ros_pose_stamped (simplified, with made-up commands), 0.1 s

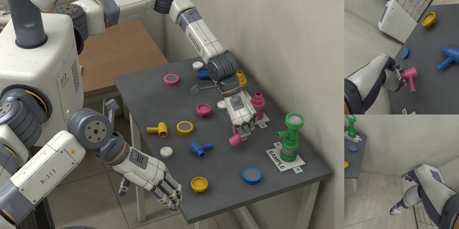R 399 -330 319, 0 0 -100, 100 0 0, 96, tips 15 -12 123, 21 106 124, 4 106 125, -13 107 122, -28 104 102. L 599 156 66, 27 9 -96, -38 93 -2, 8, tips 15 -30 124, 16 -62 125, 6 -44 68, -9 -40 60, -21 -40 54. Base. Camera 561 -1046 1186, -11 74 -66, 99 14 -1
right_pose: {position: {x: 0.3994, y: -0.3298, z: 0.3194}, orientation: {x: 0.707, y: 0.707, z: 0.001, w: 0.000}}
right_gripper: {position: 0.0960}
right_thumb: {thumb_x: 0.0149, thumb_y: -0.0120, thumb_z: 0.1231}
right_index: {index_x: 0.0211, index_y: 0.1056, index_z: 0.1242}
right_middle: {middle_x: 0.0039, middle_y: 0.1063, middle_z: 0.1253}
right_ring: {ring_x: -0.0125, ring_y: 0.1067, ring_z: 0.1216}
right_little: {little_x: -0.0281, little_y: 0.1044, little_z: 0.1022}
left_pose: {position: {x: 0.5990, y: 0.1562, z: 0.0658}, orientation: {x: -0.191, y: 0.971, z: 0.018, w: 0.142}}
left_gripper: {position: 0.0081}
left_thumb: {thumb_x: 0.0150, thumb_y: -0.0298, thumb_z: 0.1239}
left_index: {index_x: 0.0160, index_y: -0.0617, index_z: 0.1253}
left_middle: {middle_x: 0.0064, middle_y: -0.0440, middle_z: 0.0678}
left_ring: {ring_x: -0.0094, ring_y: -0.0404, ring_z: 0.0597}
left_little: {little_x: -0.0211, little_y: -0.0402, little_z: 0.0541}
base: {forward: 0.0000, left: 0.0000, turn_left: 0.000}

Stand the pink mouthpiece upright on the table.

right_pose: {position: {x: 0.3998, y: -0.3299, z: 0.3188}, orientation: {x: 0.707, y: 0.707, z: 0.000, w: 0.000}}
left_pose: {position: {x: 0.5927, y: 0.1666, z: 0.0687}, orientation: {x: -0.225, y: 0.951, z: 0.042, w: 0.209}}
left_gripper: {position: 0.0000}
left_thumb: {thumb_x: 0.0161, thumb_y: -0.0402, thumb_z: 0.1211}
left_index: {index_x: 0.0174, index_y: -0.0516, index_z: 0.1222}
left_middle: {middle_x: 0.0064, middle_y: -0.0441, middle_z: 0.0648}
left_ring: {ring_x: -0.0104, ring_y: -0.0414, ring_z: 0.0567}
left_little: {little_x: -0.0211, little_y: -0.0412, little_z: 0.0521}
